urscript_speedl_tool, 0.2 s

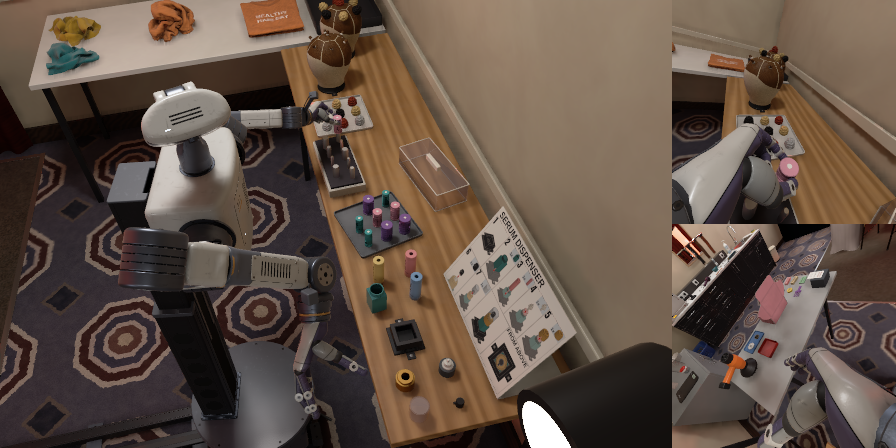R -48 1005 502, 63 51 -58, -77 41 -49, 96, tips 15 -12 123, 21 106 124, 4 106 125, -13 107 122, -28 104 102. L -66 1276 1687, 77 62 12, 16 0 -99, 15, tips 15 -26 124, 15 -67 125, 7 -45 62, -10 -42 56, -22 -42 51. Base. Camera 1439, -4 74 68, 100 5 0

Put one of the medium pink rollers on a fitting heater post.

speedl(in_tool([0.000, 0.000, 0.000, 0.00, 0.00, 0.00]), a=5) # right
rq_move(0) # right
set_thumb([0.000, 0.000, 0.000]) # right
set_index([0.000, 0.000, 0.000]) # right
set_middle([0.000, 0.000, 0.000]) # right
set_ring([0.000, 0.000, 0.000]) # right
set_little([0.000, 0.000, 0.000]) # right
speedl(in_tool([-0.017, -0.056, 0.016, 0.04, 0.00, -0.04]), a=5) # left
rq_move(255) # left
set_thumb([0.000, 0.000, 0.000]) # left
set_index([0.000, 0.000, 0.000]) # left
set_middle([0.000, 0.000, 0.000]) # left
set_ring([0.000, 0.000, 0.000]) # left
set_little([0.000, 0.000, 0.000]) # left
set_base([0.000, 0.000, 0.00])
